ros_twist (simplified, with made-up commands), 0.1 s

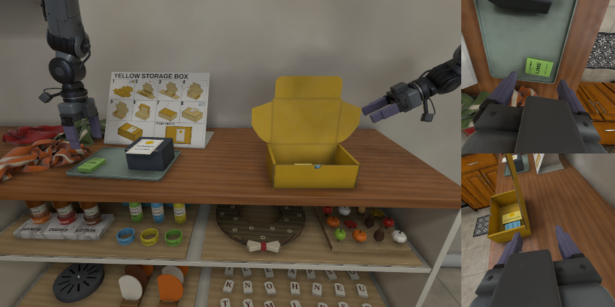R 339 -196 167, 9 84 -53, 99 -11 1, 70. L 258 701 103, 1 0 -100, -99 15 -1, 86. Base. Camera -456 219 383, 91 4 -41, 4 -100 -1

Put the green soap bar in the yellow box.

right_twist: {linear: {x: 0.000, y: 0.000, z: 0.000}, angular: {x: 0.00, y: 0.00, z: 0.00}}
right_gripper: {position: 0.070}
left_twist: {linear: {x: -0.004, y: 0.010, z: -0.150}, angular: {x: 0.00, y: 0.00, z: 0.00}}
left_gripper: {position: 0.086}
cmd_vel: {linear: {x: 0.000, y: 0.000}, angular: {z: 0.00}}
